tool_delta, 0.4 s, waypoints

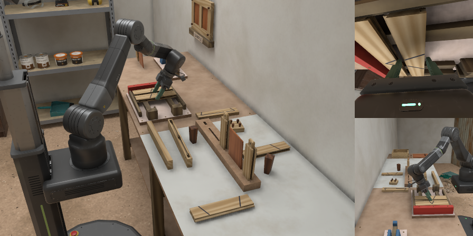R -120 804 1667, -49 87 -4, 25 10 -96, 66. Base. Camera 864, 0 50 87, 100 1 0

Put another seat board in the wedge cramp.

R498487493518500500496 B500501501
